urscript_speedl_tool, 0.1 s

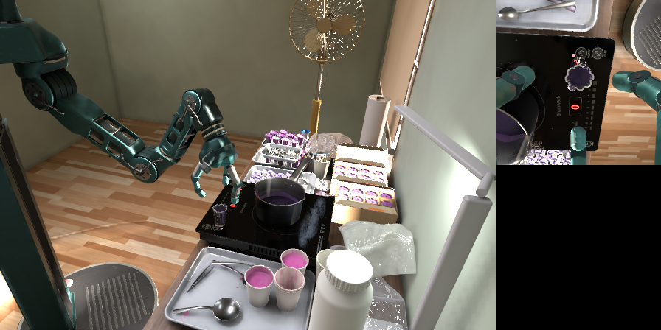R -69 506 750, 0 100 0, -71 0 70, 84, tips 0 -58 153, 41 24 153, -41 24 153. Camera 687, 1 50 87, 100 -1 0

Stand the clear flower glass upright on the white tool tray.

speedl(in_tool([0.000, 0.000, 0.000, 0.00, 0.00, 0.00]), a=5)
rq_move(138)
set_thumb([0.000, 0.027, 0.000])
set_index([0.000, 0.000, 0.000])
set_middle([0.000, 0.000, 0.000])
